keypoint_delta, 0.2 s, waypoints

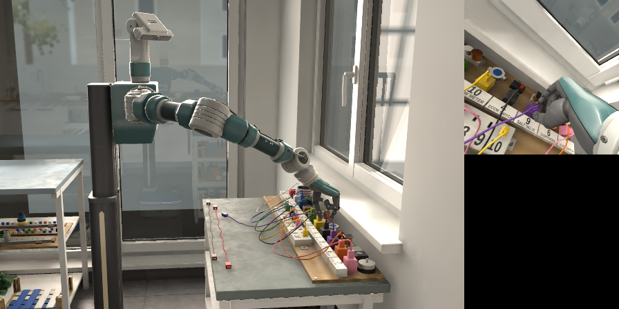R 314 510 1504, 5 100 0, 99 -5 11, 11, tips 15 28 125, 15 65 125, 6 43 74, -10 40 66, -21 39 60. Base. Camera 1434, 0 20 98, 100 -1 0

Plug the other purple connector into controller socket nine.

R440481553491498525481500529t500499500i500500500m500500499r500500500l500500499 B500500500
